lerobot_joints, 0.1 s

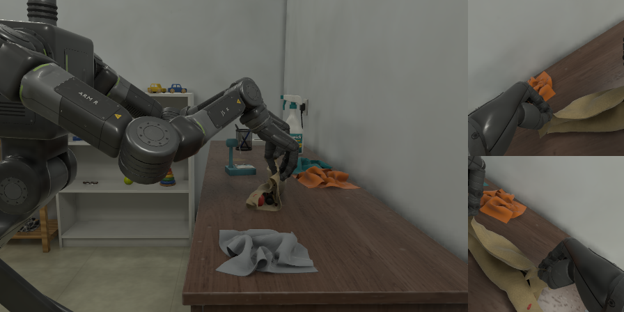R joints 60 13 -54 84 27 -82 53, 595 -23 887, 0 11 -99, 100 0 0, 0, tips 17 35 124, 22 47 125, 4 47 125, -13 47 122, -28 49 109. L joints 53 24 -34 87 33 -81 33, 614 169 904, 0 -14 -99, -100 1 -1, 0, tips 14 -40 124, 20 -47 125, 4 -50 125, -12 -47 122, -28 -49 109. Torso joints 276. Base. Camera 429 -964 1108, 5 98 -18, 100 -4 1
{"right_j1.pos": 60.5, "right_j2.pos": 13.4, "right_j3.pos": -54.3, "right_j4.pos": 84.0, "right_j5.pos": 27.0, "right_j6.pos": -82.1, "right_j7.pos": 53.4, "right_grip.pos": 0, "right_thumb_x.pos": 16.8, "right_thumb_y.pos": 34.5, "right_thumb_z.pos": 124.2, "right_index_x.pos": 21.6, "right_index_y.pos": 47.4, "right_index_z.pos": 124.7, "right_middle_x.pos": 4.5, "right_middle_y.pos": 46.7, "right_middle_z.pos": 125.0, "right_ring_x.pos": -12.7, "right_ring_y.pos": 47.1, "right_ring_z.pos": 122.0, "right_little_x.pos": -27.9, "right_little_y.pos": 49.0, "right_little_z.pos": 109.2, "left_j1.pos": 52.7, "left_j2.pos": 24.4, "left_j3.pos": -33.7, "left_j4.pos": 87.0, "left_j5.pos": 32.8, "left_j6.pos": -81.2, "left_j7.pos": 32.7, "left_grip.pos": 0, "left_thumb_x.pos": 13.6, "left_thumb_y.pos": -40.1, "left_thumb_z.pos": 124.1, "left_index_x.pos": 19.5, "left_index_y.pos": -47.5, "left_index_z.pos": 124.6, "left_middle_x.pos": 4.0, "left_middle_y.pos": -49.6, "left_middle_z.pos": 125.2, "left_ring_x.pos": -12.5, "left_ring_y.pos": -47.2, "left_ring_z.pos": 121.9, "left_little_x.pos": -27.6, "left_little_y.pos": -48.6, "left_little_z.pos": 109.0, "t1.pos": 275.8, "forward.pos": 0.0, "left.pos": 0.0, "turn_left.pos": 0.0}

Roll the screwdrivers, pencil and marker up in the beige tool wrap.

{"right_j1.pos": 60.0, "right_j2.pos": 14.3, "right_j3.pos": -54.4, "right_j4.pos": 82.9, "right_j5.pos": 26.4, "right_j6.pos": -79.9, "right_j7.pos": 52.4, "right_grip.pos": 0, "right_thumb_x.pos": 17.1, "right_thumb_y.pos": 52.5, "right_thumb_z.pos": 118.0, "right_index_x.pos": 20.1, "right_index_y.pos": 37.9, "right_index_z.pos": 121.1, "right_middle_x.pos": 4.3, "right_middle_y.pos": 43.7, "right_middle_z.pos": 123.1, "right_ring_x.pos": -12.7, "right_ring_y.pos": 46.9, "right_ring_z.pos": 121.9, "right_little_x.pos": -27.9, "right_little_y.pos": 48.9, "right_little_z.pos": 109.2, "left_j1.pos": 52.9, "left_j2.pos": 23.1, "left_j3.pos": -34.3, "left_j4.pos": 85.4, "left_j5.pos": 31.9, "left_j6.pos": -79.9, "left_j7.pos": 32.8, "left_grip.pos": 0, "left_thumb_x.pos": 17.1, "left_thumb_y.pos": -60.0, "left_thumb_z.pos": 115.9, "left_index_x.pos": 19.4, "left_index_y.pos": -37.2, "left_index_z.pos": 120.6, "left_middle_x.pos": 4.6, "left_middle_y.pos": -44.0, "left_middle_z.pos": 122.4, "left_ring_x.pos": -12.5, "left_ring_y.pos": -47.6, "left_ring_z.pos": 121.8, "left_little_x.pos": -27.5, "left_little_y.pos": -48.6, "left_little_z.pos": 109.0, "t1.pos": 275.8, "forward.pos": 0.0, "left.pos": 0.0, "turn_left.pos": 0.0}
